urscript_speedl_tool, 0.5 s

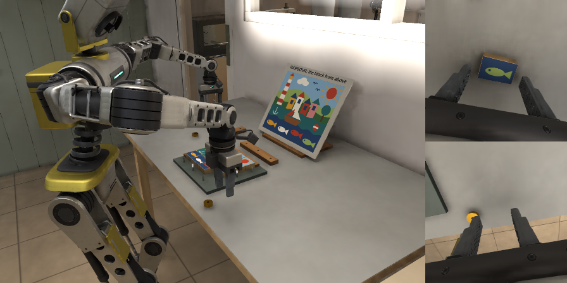R 7 514 808, 0 100 0, 50 0 -87, 45. L -33 565 1623, -1 100 0, -96 -1 -29, 75. Base. Camera 601, -2 42 91, 100 5 0

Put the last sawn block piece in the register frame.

speedl(in_tool([0.000, 0.000, 0.000, 0.00, 0.00, 0.00]), a=5) # right
rq_move(150) # right
speedl(in_tool([0.000, -0.001, 0.022, 0.00, 0.00, 0.00]), a=5) # left
rq_move(82) # left
set_base([0.000, 0.000, 0.000])
